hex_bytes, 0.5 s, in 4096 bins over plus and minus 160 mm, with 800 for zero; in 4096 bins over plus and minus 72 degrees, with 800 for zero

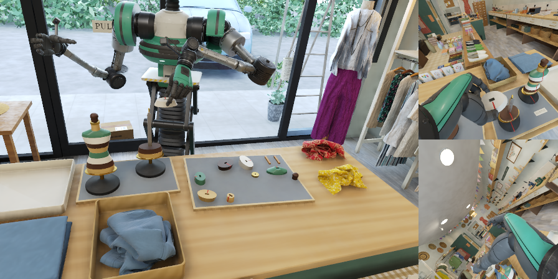R -529 221 1078, 79 -17 -59, -61 -22 -76, 96, tips 15 -12 123, 21 106 124, 4 106 125, -13 107 122, -28 104 102. L -124 388 993, -43 89 -13, -28 1 96, 27, tips 16 -16 124, 16 -72 125, 6 -45 63, -10 -43 56, -22 -42 51. Base. Camera 697, 3 48 88, 100 -7 0

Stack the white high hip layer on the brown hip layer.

80080080080080080000080080080080080080080080080080080080080080080093E7F98B7800800800DF1800800800800800800800800800800800800800800800800800800
